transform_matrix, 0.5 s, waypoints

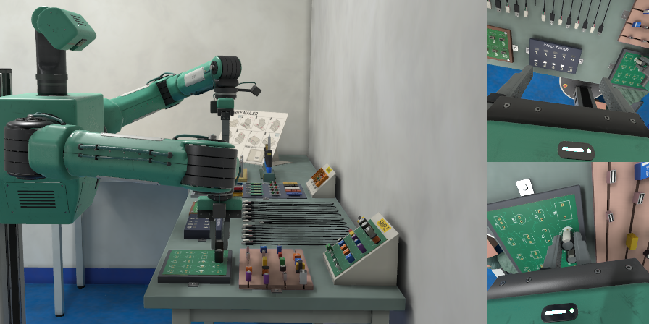R 468 -13 54, -1 -1 -100, 100 -3 -1, 20. L 482 282 291, 0 0 -100, 0 -100 0, 110. Camera 487 -1586 503, 3 99 -15, 100 -2 1
right matrix: 0.031 0.999 -0.007 0.468 0.999 -0.031 -0.013 -0.013 -0.013 -0.007 -1.000 0.054; gripper: 0.020
left matrix: 1.000 0.000 -0.002 0.482 0.000 -1.000 -0.001 0.282 -0.002 0.001 -1.000 0.291; gripper: 0.110

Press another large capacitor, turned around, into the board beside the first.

right matrix: 0.077 0.997 -0.008 0.468 0.997 -0.077 -0.013 -0.014 -0.013 -0.007 -1.000 0.048; gripper: 0.000
left matrix: 1.000 0.000 -0.001 0.482 0.000 -1.000 0.000 0.281 -0.001 0.000 -1.000 0.291
